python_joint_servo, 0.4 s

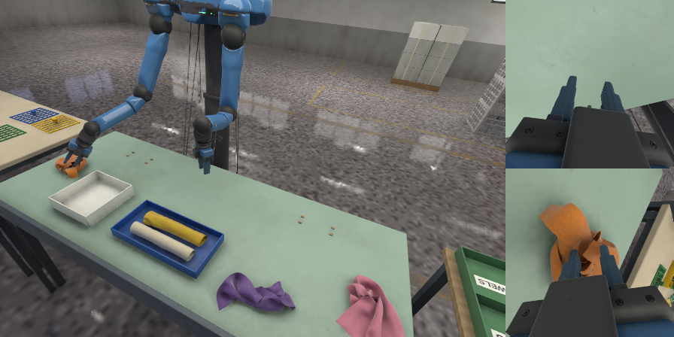R joints 10 22 55 -30 -47 -40, 645 -395 52, 45 -45 -77, 55 -55 63, 32. L joints 10 3 107 0 -110 -40, 440 280 142, 0 0 -100, -50 -87 0, 40. Torso joints 790. Base. Camera 1206 836 824, -75 -31 -58, -43 90 8
right.servo_j([0.171, 0.385, 0.962, -0.517, -0.824, -0.705])
right.gripper.move(0.032)
left.servo_j([0.178, 0.050, 1.863, 0.001, -1.916, -0.698])
left.gripper.move(0.040)
torso.move(0.790)
base.move(0.000, 0.000, 0.000)

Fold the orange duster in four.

right.servo_j([0.179, 0.416, 0.884, -0.534, -0.780, -0.682])
